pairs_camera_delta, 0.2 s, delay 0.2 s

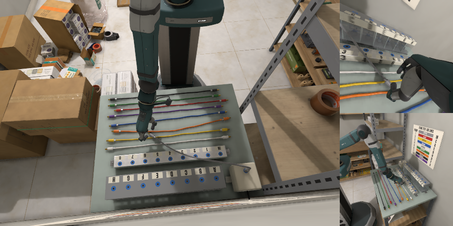R -89 92 835, 19 56 81, -53 75 -40, 18, tips 17 23 107, 17 70 107, 6 43 74. Base. Camera 827, -3 -44 -90

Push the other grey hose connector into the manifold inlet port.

position x=+6 y=+2 z=-4 rotation rx=+1.5 ry=-5.4 rz=-3.3 grip=-7 thumb thumb_x=+1 thumb_y=+5 thumb_z=+0 index index_x=+1 index_y=-5 index_z=+0 middle middle_x=+0 middle_y=+0 middle_z=+0 | base forward=+0 left=+0 turn_left=+0.0
